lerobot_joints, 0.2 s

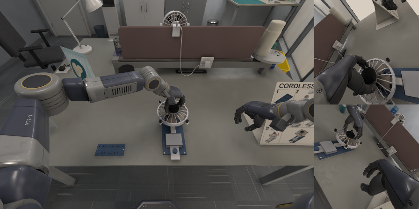R joints 87 54 -61 113 72 -90 -14, 409 -338 172, 0 0 -100, 91 42 0, 24, tips 15 27 125, 24 66 125, 7 66 125, -10 40 66, -21 39 59. L joints 13 88 -98 74 89 -44 3, 543 -81 120, 0 -1 -100, -52 86 -1, 62, tips 15 -8 125, 23 -85 125, 6 -85 126, -10 -41 61, -22 -39 56. Torso joints 509. Base. Head 0 48. Camera 112 -2 618, 67 0 -74, 0 -100 0
{"right_j1.pos": 86.5, "right_j2.pos": 54.2, "right_j3.pos": -61.3, "right_j4.pos": 113.3, "right_j5.pos": 71.7, "right_j6.pos": -90.2, "right_j7.pos": -13.6, "right_grip.pos": 25, "right_thumb_x.pos": 14.8, "right_thumb_y.pos": 27.1, "right_thumb_z.pos": 124.5, "right_index_x.pos": 24.1, "right_index_y.pos": 65.7, "right_index_z.pos": 125.0, "right_middle_x.pos": 6.6, "right_middle_y.pos": 66.3, "right_middle_z.pos": 125.4, "right_ring_x.pos": -9.7, "right_ring_y.pos": 40.3, "right_ring_z.pos": 66.0, "right_little_x.pos": -21.2, "right_little_y.pos": 38.6, "right_little_z.pos": 59.4, "left_j1.pos": 12.8, "left_j2.pos": 87.9, "left_j3.pos": -98.1, "left_j4.pos": 73.7, "left_j5.pos": 88.5, "left_j6.pos": -44.1, "left_j7.pos": 2.9, "left_grip.pos": 65, "left_thumb_x.pos": 15.4, "left_thumb_y.pos": -8.0, "left_thumb_z.pos": 124.7, "left_index_x.pos": 23.1, "left_index_y.pos": -85.2, "left_index_z.pos": 125.3, "left_middle_x.pos": 6.1, "left_middle_y.pos": -85.0, "left_middle_z.pos": 125.5, "left_ring_x.pos": -10.1, "left_ring_y.pos": -41.0, "left_ring_z.pos": 61.3, "left_little_x.pos": -21.6, "left_little_y.pos": -39.4, "left_little_z.pos": 56.3, "t1.pos": 508.9, "forward.pos": 0.0, "left.pos": 0.0, "turn_left.pos": 0.0, "pan.pos": 0.0, "tilt.pos": 47.9}

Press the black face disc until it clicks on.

{"right_j1.pos": 86.6, "right_j2.pos": 54.2, "right_j3.pos": -61.3, "right_j4.pos": 113.3, "right_j5.pos": 71.7, "right_j6.pos": -90.2, "right_j7.pos": -13.7, "right_grip.pos": 25, "right_thumb_x.pos": 14.8, "right_thumb_y.pos": 26.8, "right_thumb_z.pos": 124.5, "right_index_x.pos": 24.0, "right_index_y.pos": 65.8, "right_index_z.pos": 125.0, "right_middle_x.pos": 6.5, "right_middle_y.pos": 65.9, "right_middle_z.pos": 125.4, "right_ring_x.pos": -9.7, "right_ring_y.pos": 40.2, "right_ring_z.pos": 65.3, "right_little_x.pos": -21.0, "right_little_y.pos": 38.6, "right_little_z.pos": 59.5, "left_j1.pos": 12.0, "left_j2.pos": 88.9, "left_j3.pos": -97.1, "left_j4.pos": 73.0, "left_j5.pos": 89.3, "left_j6.pos": -45.7, "left_j7.pos": 2.7, "left_grip.pos": 65, "left_thumb_x.pos": 15.5, "left_thumb_y.pos": -7.5, "left_thumb_z.pos": 124.7, "left_index_x.pos": 23.1, "left_index_y.pos": -84.6, "left_index_z.pos": 125.4, "left_middle_x.pos": 6.0, "left_middle_y.pos": -84.6, "left_middle_z.pos": 125.5, "left_ring_x.pos": -10.2, "left_ring_y.pos": -39.2, "left_ring_z.pos": 64.5, "left_little_x.pos": -21.3, "left_little_y.pos": -39.5, "left_little_z.pos": 58.0, "t1.pos": 508.9, "forward.pos": -0.1, "left.pos": 0.0, "turn_left.pos": 0.0, "pan.pos": -0.2, "tilt.pos": 47.9}
